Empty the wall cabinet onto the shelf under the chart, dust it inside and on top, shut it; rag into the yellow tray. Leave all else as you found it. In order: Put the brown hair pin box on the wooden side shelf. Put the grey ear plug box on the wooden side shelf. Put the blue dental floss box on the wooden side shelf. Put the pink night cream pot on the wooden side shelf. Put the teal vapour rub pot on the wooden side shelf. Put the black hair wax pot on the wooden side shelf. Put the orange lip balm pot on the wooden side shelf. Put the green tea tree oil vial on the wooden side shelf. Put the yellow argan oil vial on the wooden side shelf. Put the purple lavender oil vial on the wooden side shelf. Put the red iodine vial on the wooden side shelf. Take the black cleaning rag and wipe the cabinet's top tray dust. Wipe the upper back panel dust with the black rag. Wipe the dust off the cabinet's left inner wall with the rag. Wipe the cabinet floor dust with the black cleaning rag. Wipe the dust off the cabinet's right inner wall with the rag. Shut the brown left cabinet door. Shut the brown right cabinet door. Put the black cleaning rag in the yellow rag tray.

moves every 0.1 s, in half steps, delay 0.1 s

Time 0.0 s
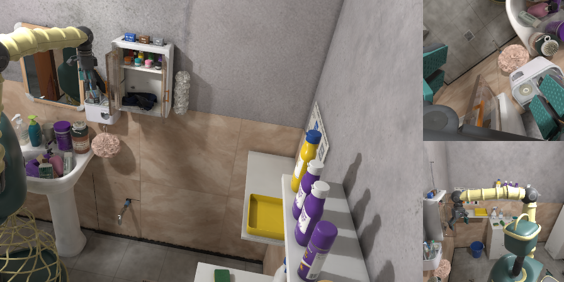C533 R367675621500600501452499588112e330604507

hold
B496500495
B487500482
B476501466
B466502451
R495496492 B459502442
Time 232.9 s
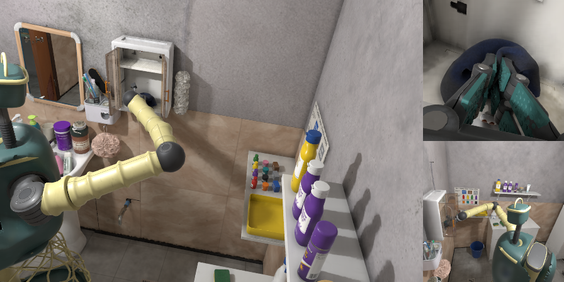C533 R425711662509546588600500490006e477686506

R561502494497540499500
R562502495499542498500
R560502497500542500500
R560502497500540500500
R558502498500538500500
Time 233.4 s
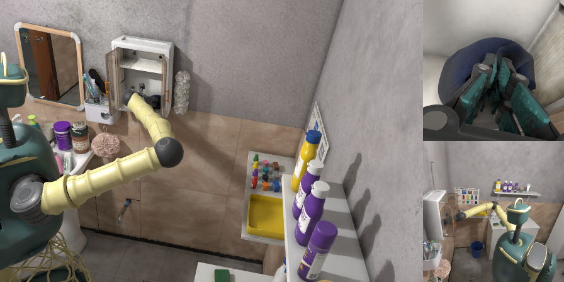C533 R442711660539546580590500456006e475683508

R548502500498534501500
R538502506497526499500
R524502522499516498500
R510502534500506500500
R491504530500492500500
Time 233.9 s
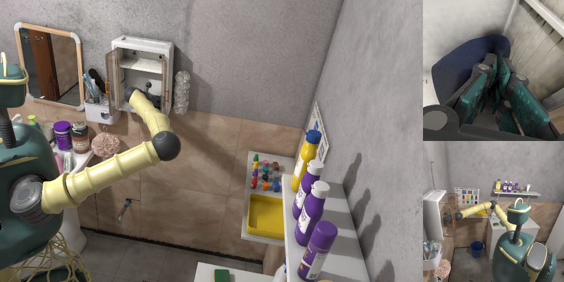C533 R451711663555547569578500437006e472680514

R474504519500482500500
R457502511500472500500e512518490
R444502510500464500500
R441502512501462502500
R438502512499460503500
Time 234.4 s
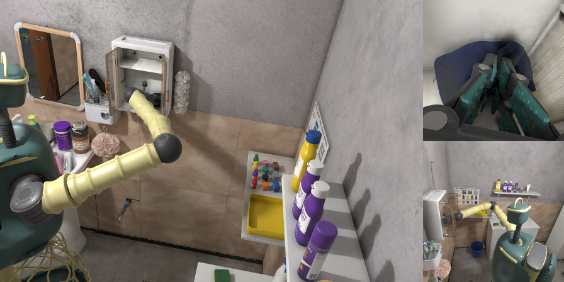C533 R442711667539546579590499456006e473683514

R437502510498458501500
R437502510500458500500
R438502512501460502500
R437502513501460502500
R438502512500460500500
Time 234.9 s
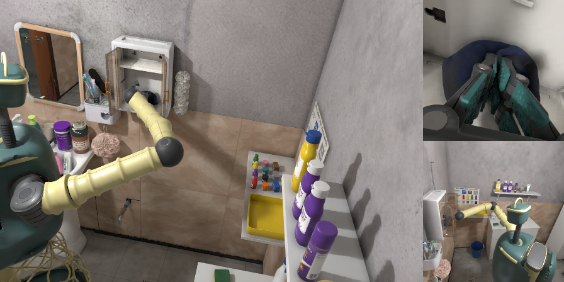C533 R425711669509547588600500490006e475685512

R438502512500458500500e503512508
R438502512499458503500
R440502511499460503500
R443502508500464500500
R451502506500470500500
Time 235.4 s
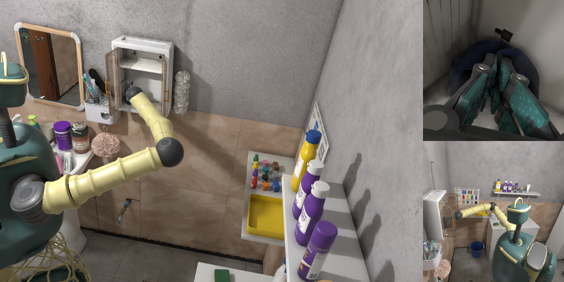C533 R410711672477547585597500526005e475687514

R467502490501480502500
R481502474501490502500
R497500471500500500500
R513500477498510501500
R532504484498522501500
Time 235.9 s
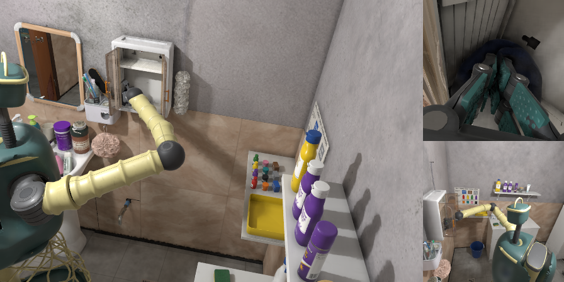C533 R405711667469546583594500535005e476690513

R549502487499532498500
R554500488499536498500
R558500490500538500500
R560502489500540500500
R558500490498540501500
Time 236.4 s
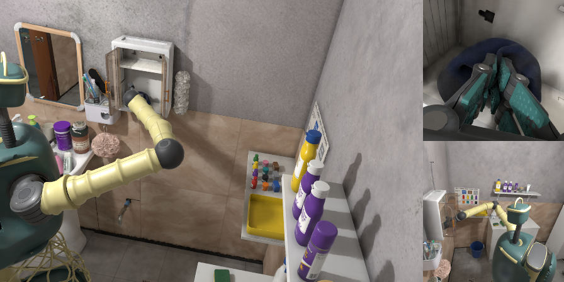C533 R419712664496546589600500505005e475683506

R558500490497540499500e498498501
R558502493499538498500e497498507
R560502497500540500500
R560500497500540500500
R555502497499540498500
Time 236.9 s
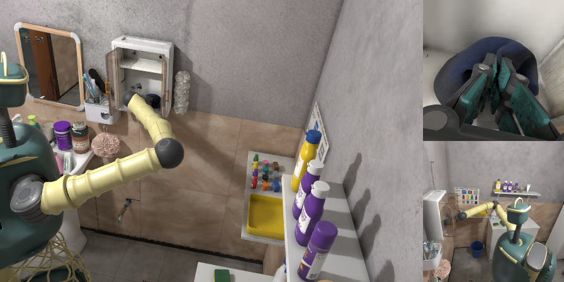C533 R435711661527546584595501469005e475682506

R558502498499540498500
R555502497497538499500
R548502497498532501500
R535500499500524500500
R521500498499516498500
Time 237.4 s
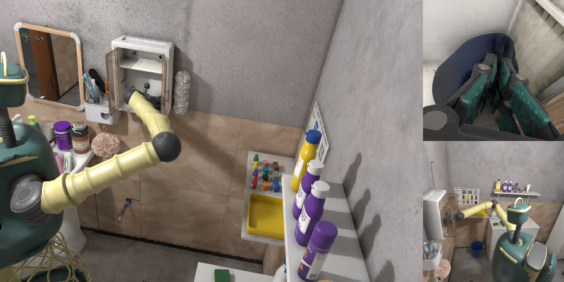C533 R450712660552547571581501441005e472679511

R510502501
R506502501500504500500
R503502501
hold
hold
R501504502
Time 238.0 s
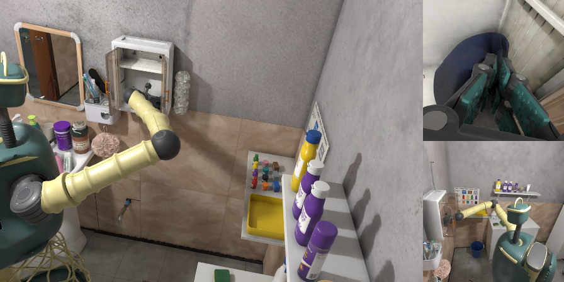C533 R451711660556546569577500437005e471678512

R503506501
R503506501
hold
hold
R504506514
R504506528498500501500
